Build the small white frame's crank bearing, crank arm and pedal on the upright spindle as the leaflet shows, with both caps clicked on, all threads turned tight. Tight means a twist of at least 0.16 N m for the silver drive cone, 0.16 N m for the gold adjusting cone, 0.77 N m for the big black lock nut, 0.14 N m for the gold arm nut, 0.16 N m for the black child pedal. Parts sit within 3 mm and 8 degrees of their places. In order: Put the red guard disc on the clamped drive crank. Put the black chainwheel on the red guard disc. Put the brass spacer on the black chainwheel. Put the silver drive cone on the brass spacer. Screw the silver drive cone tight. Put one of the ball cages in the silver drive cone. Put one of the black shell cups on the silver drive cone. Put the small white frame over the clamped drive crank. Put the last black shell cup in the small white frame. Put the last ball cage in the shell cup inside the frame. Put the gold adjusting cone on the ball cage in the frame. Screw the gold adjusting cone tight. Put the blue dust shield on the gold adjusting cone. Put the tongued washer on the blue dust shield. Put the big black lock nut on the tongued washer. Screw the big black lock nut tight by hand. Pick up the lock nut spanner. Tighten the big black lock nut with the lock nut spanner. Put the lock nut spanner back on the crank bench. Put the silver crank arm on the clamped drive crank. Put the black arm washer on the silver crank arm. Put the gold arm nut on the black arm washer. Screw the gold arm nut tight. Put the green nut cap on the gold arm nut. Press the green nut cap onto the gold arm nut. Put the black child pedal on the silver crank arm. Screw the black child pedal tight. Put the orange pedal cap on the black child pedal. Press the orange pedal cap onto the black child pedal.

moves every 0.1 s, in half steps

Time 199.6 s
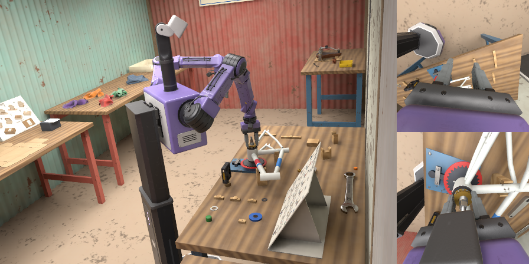C520 R542700705500600500600500496040e525580654 L514655790500600500581500559046e431594793

R503500500500636500500e495498504
R501500498500636500500e499498502
R501500498500636500500e502500497
R501500498500638500500e502500497
R501500498500638500500e501500498
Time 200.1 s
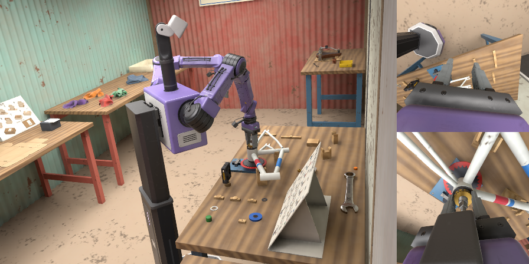C520 R543700705500600500552500414040e525580654 L514655790500600500581500559046e431594793

R501500498502638501500e500500500
R500500500502636501500e499500502
R500500500502636501500e499500502
R500500500502636501500e500500500
R500500500502634501500e491498506
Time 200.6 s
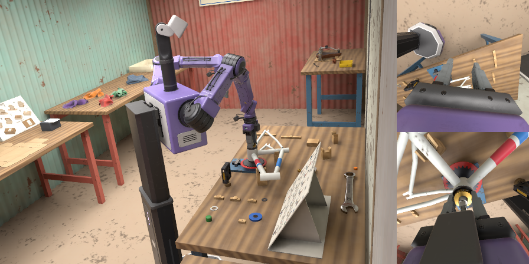C520 R543700705500600500438500421040e524580655 L514655790500600500581500559046e431594793

R502500501502624501500e486496509
R502500501502598501500e488496509
R502500501500568500500
R502500501500536500500
hold
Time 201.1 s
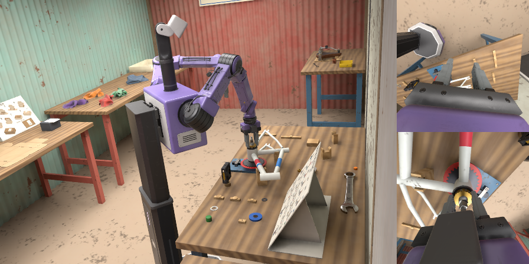C520 R543700705500600499404500471040e521579657 L514655789500600500581500559046e431594793

hold
hold
R502500501501498498513
hold
hold
hold
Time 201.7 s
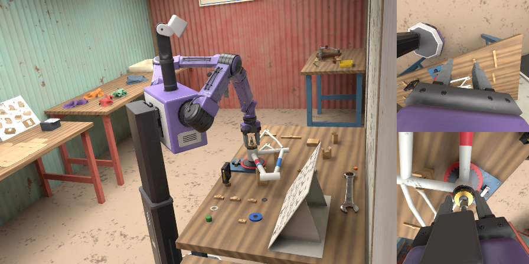C520 R543700705501600500404501472053e520579658 L514655790500600500581500559046e431594793

R500500500500492500500
R500500500500476500500e517504488
R500500500500448500500
R500500500500414500500
R501500498500388500500
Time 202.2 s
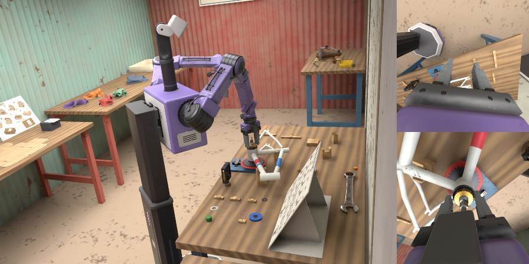C520 R543700705501600500417501444053e524580655 L514655790500600500581500559046e431594793

R500500500500374500500e548518464
R500498500500368500500
R500500500500366500500
R501500498498366499500e548532461
R500500500498368499500
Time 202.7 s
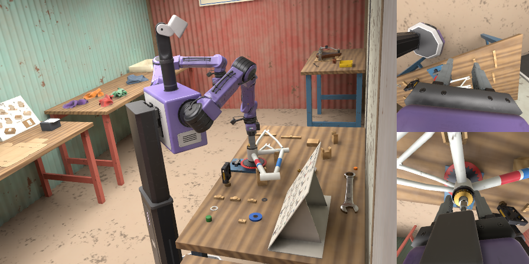C520 R543700705500600500507500400053e535585646 L514655790500600500581500559046e431594793

R500500500500368500500
R500500500500366500500e541542463
R501500498500366500500
R501500498500366500500e534544466
R500500500500366500500e529542469
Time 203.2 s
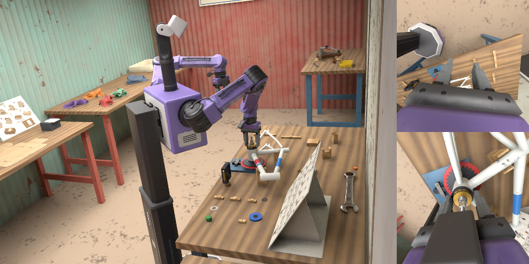C520 R543700705500600500591500459053e544594637 L514655790500600500581500559046e431594793

R498500499498366499500e526544472
R498500499500366497500
R500500500500368500500e521542473
R500500500500368500500
R500500500500366500500e516544479
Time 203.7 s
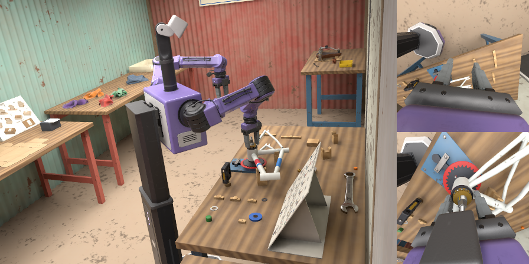C520 R543700705499600500579500561053e550604631 L514655790500600500581500559046e431594793

R500500500501366498500
R500500500500366500500e512542481
R500500500498366499500
R500500500498366499500e507536488
R500500500501366498500
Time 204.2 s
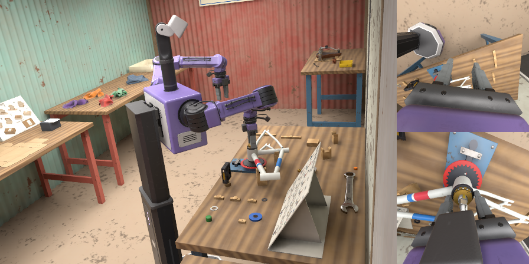C520 R543700705500600500493500600053e552613628 L514655790500600500581500559046e431594793

R498502499500366500500e506538482
R498500499500366500500
R500500500500366500500e504536488
R502500501500368500500
R500502500500372500500e501534488
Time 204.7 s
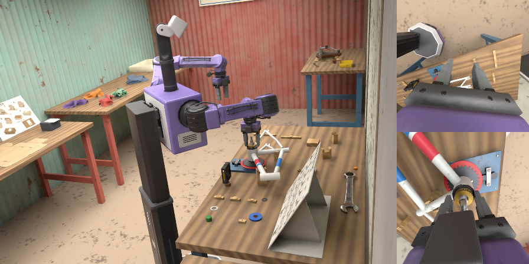C520 R543700705500600500409500541053e553621625 L514655790500600500581500559046e431594793

R500500500500390500500
R500500500500418500500
R500500500500450500500
hold
R498500499500494500460
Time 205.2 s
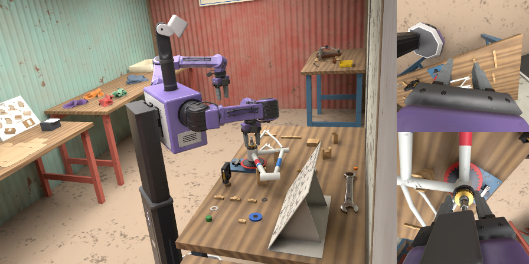C520 R543700705500600500404500472053e553625624 L514655790500600500581500559046e431594793

R498500499500500500460
R500500500500500500460
hold
hold
R500500500500500500460
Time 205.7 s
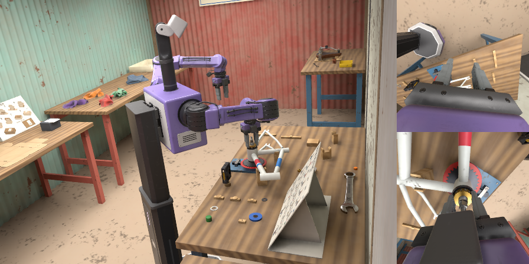C520 R542700705499600500404499471040e553625624 L514655789500600500581500559046e431594793

R504500501501500498490
R503500500501500498490
R503500500501510498490e500504500
R503500500501526498500
R503500500501554498500
R503500500501586498500e500480503
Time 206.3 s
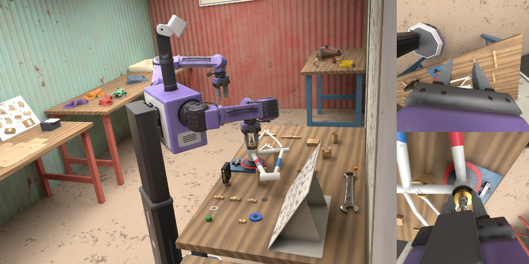C520 R542700705499600500401499486040e553624624 L514655790500600500581500559046e431594793

R503500500501614498500
R503500500501630498500e498472509
R503500500500634500500
R503500500500636500500e497470510
R503500500500636500500
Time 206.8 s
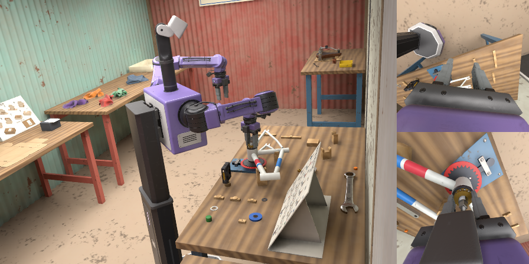C520 R542700705499600500443500582040e553617626 L514655790500600500581500559046e431594793

R503500500500638500500e495464514
R503500500500638500500
R503500500500638500500e493466512
R503500500500636500500
R503500500500636500500e489464517
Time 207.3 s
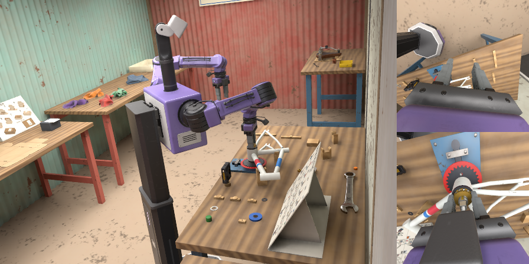C520 R542700705500600500547500588040e551609629 L514655790500600500581500559046e431594793

R503500500500636500500
R503500500500638500500e485460519
R503500500502638501500
R503500500502636501500e481460521
R503500500502636501500
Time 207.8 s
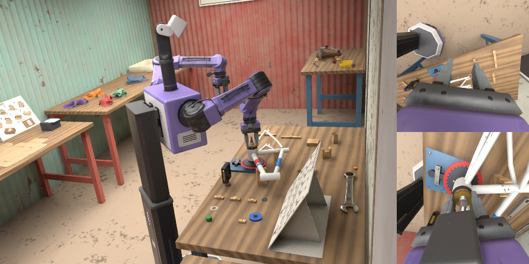C520 R542700705500600500600500498040e547599634 L514655790500600500581500559046e431594793

R503500500500636500500e474458528
R503500500500638500500
R503500500502638501500e469460531
R503500500502636501500
R503500500502636501500e462462534
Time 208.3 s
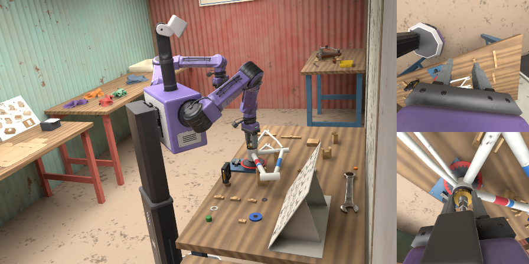C520 R542700705500600500544500410040e540590642 L514655790500600500581500559046e431594793

R503500500502636501500
R503500500502638501500e456468537
R502500501500638500500
R502500501500636500500e454474538
R502500501500634500500
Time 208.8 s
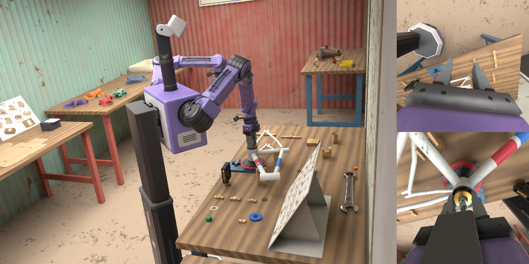C520 R542700705500600500440500420040e530582651 L514655789500600500581500559046e431594793

R502500501500630500500
R503500500500612500500e458486528
R503500500500584500500
R503500500500552500500
R503500500498526499500
